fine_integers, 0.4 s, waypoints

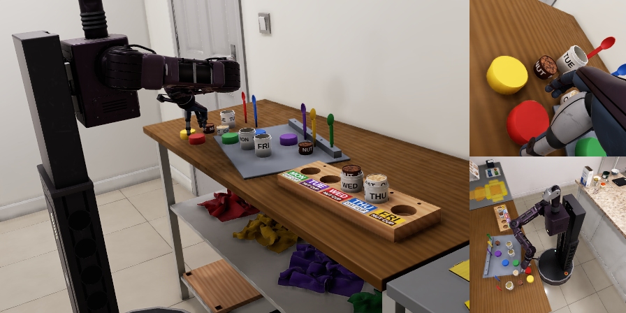R 384 208 51, 0 0 -100, 85 53 0, 75, tips 13 -5 105, 20 83 105, 6 83 105, -8 34 55, -18 33 50. Base. Camera -260 -1392 549, 42 84 -34, 88 -47 -9
38440,20836,5102,-15179,-27474,-36,7485,1279,-483,10452,2018,8263,10510,586,8262,10507,-820,3395,5541,-1774,3250,4976,0,0,0

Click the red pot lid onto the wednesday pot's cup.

38281,20780,3080,-15176,-27478,-30,6454,1279,17,10452,2018,7663,10510,486,7762,10507,-825,3392,5546,-1754,3253,4986,1,0,0
